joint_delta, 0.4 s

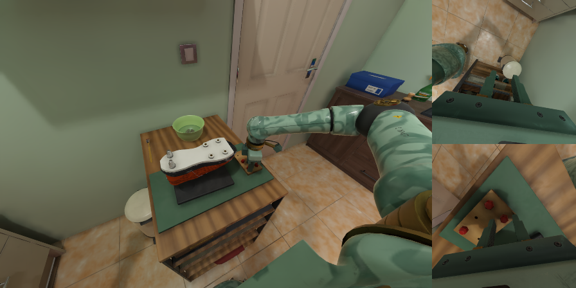R joints 93 64 -108 104 105 -81 6, 450 -351 50, 0 0 -100, -86 51 0, 36. L joints 94 71 -71 104 129 -125 -4, 476 413 262, 13 5 -99, 97 18 14, 34. Torso joints 313. Base. Head -26 43. Camera 151 -37 555, 66 -33 -68, -44 -90 0

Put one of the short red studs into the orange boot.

R484494500490484519494500 B500500500
